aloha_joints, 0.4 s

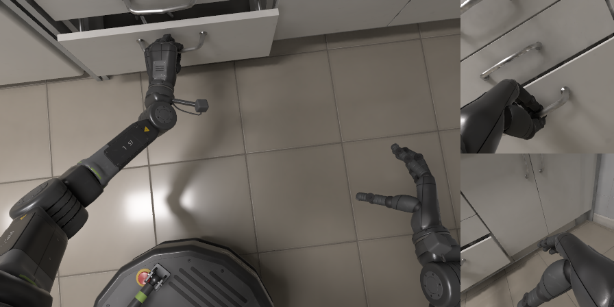R joints 49 35 -45 95 -127 32 -127, 603 -60 541, 0 77 -63, 100 -1 -2, 96, tips 15 -12 123, 21 106 124, 4 106 125, -13 107 122, -28 104 102. L joints 29 27 -20 56 -78 -37 135, 600 480 357, 57 29 -77, -56 -55 -62, 0, tips 15 -37 124, 22 -46 124, 4 -48 122, -12 -47 122, -27 -52 109. Torso joints 62. Camera 395 133 1256, 8 8 -99, 62 -79 -1
[0.513, 0.469, -0.346, 0.977, -1.369, -0.649, 2.351, 0.00, 0.015, -0.037, 0.124, 0.022, -0.046, 0.124, 0.004, -0.048, 0.122, -0.012, -0.047, 0.122, -0.027, -0.052, 0.109, 0.856, 0.616, -0.791, 1.665, -2.215, 0.565, -2.221, 1.00, 0.015, -0.012, 0.123, 0.021, 0.106, 0.124, 0.004, 0.106, 0.125, -0.013, 0.107, 0.122, -0.028, 0.104, 0.102, 0.062]

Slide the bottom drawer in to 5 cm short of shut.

[0.483, 0.470, -0.333, 1.029, -1.342, -0.657, 2.309, 0.00, 0.015, -0.035, 0.123, 0.022, -0.047, 0.124, 0.004, -0.050, 0.122, -0.012, -0.049, 0.122, -0.027, -0.055, 0.109, 0.855, 0.616, -0.792, 1.663, -2.214, 0.563, -2.222, 1.00, 0.015, -0.012, 0.123, 0.021, 0.106, 0.124, 0.004, 0.106, 0.125, -0.013, 0.107, 0.122, -0.028, 0.104, 0.102, 0.063]
